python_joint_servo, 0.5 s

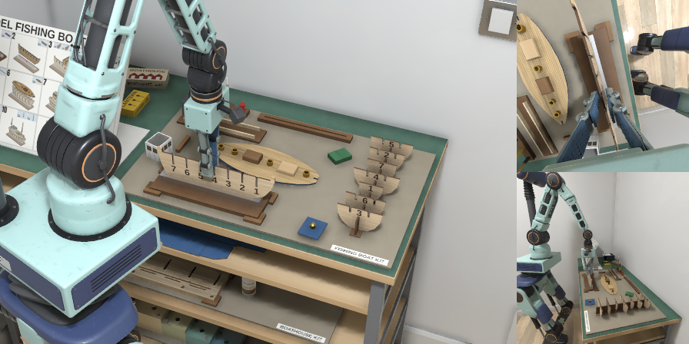R joints 3 21 7 134 -6 25 82, 371 22 895, 1 0 -100, -96 -29 -1, 16. Torso joints 378. Camera -630 -931 2017, 60 49 -64, 64 -77 0
arm.servo_j([0.048, 0.366, 0.122, 2.339, -0.104, 0.433, 1.434])
arm.gripper.move(0.016)
torso.move(0.378)

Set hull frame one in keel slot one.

arm.servo_j([0.184, 0.290, 0.113, 2.204, -0.051, 0.643, 1.238])
